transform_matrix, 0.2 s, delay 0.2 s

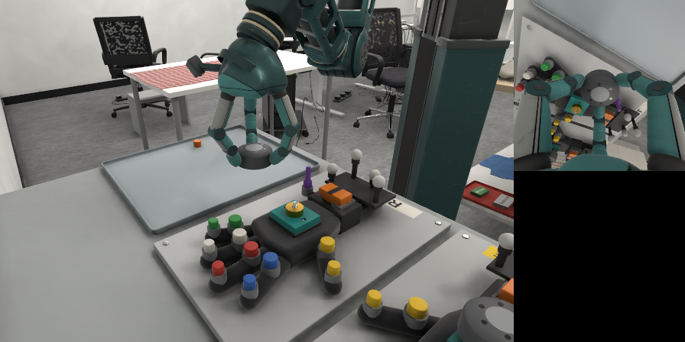R 277 375 113, 1 0 -100, -74 -67 0, 50, tips 0 -32 152, 30 17 152, -29 16 152. Base. Camera 211 845 332, 12 -88 -47, -99 -12 -3
matrix: 0.671 -0.741 0.007 0.277 -0.741 -0.671 -0.002 0.375 0.006 -0.004 -1.000 0.113; gripper: 0.050; thumb: 0.000 -0.032 0.152; index: 0.030 0.017 0.152; middle: -0.029 0.016 0.152
base: 0.000 0.000 0.000

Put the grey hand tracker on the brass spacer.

matrix: 0.834 -0.551 0.000 0.224 -0.551 -0.834 0.000 0.440 0.000 0.000 -1.000 0.127; gripper: 0.035; thumb: 0.000 -0.016 0.146; index: 0.009 0.005 0.144; middle: -0.009 0.005 0.143
